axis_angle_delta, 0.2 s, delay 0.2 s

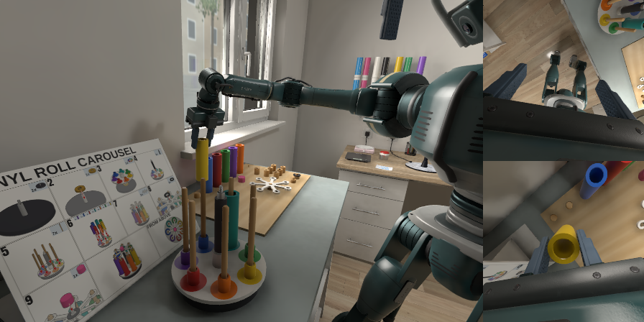R 558 -473 235, 10 -29 -95, -94 -34 0, 41. L 401 115 503, 0 0 -100, 0 -100 0, 110. Base. Camera 699 343 426, -31 -90 -29, -95 32 4

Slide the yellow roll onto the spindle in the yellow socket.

right position: -0.6 9.1 4.8; rotation: 0.01 0.01 1.00 14.6; gripper: 3.8
left position: 0.0 0.0 0.0
base: 0.0 0.0 0.0
